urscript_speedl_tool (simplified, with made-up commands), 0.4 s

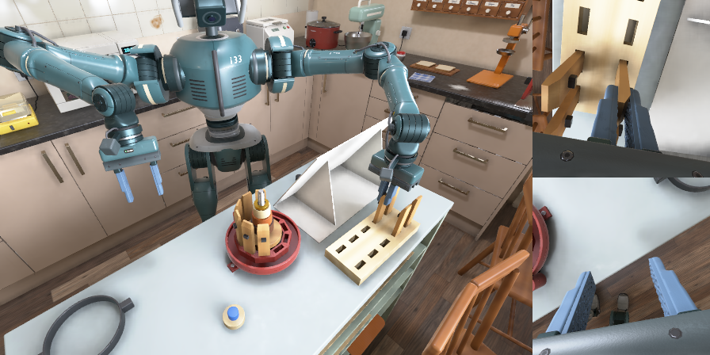R -289 414 468, 11 95 -29, -94 0 -35, 55. L 304 500 527, 0 100 0, -62 -1 79, 9. Base. Camera 617, -1 63 78, 100 2 0

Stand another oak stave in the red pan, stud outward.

right: speedl(in_tool([0.000, 0.000, 0.000, 0.00, 0.00, 0.00]), a=5)
right: rq_move(127)
left: speedl(in_tool([0.057, -0.023, -0.125, 0.01, -0.01, 0.21]), a=5)
left: rq_move(255)
set_base([0.000, 0.000, 0.000])
